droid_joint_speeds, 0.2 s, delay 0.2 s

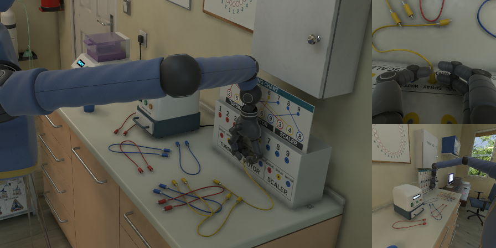R joints 110 36 -118 85 -73 16 35, 890 -300 984, 5 1 -100, -23 97 0, 12, tips 0 -18 158, 15 17 160, -15 17 160. Torso joints 685. Base. Camera 79 -1747 1909, 33 84 -44, 94 -34 5

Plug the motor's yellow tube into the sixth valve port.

[0.02, 0.03, 0.01, 0.05, -0.01, -0.01, 0.02, 0.91, 0.000, 0.012, -0.002, 0.000, 0.000, 0.000, 0.000, 0.000, 0.000, 0.000, 0.000, 0.000, 0.00]
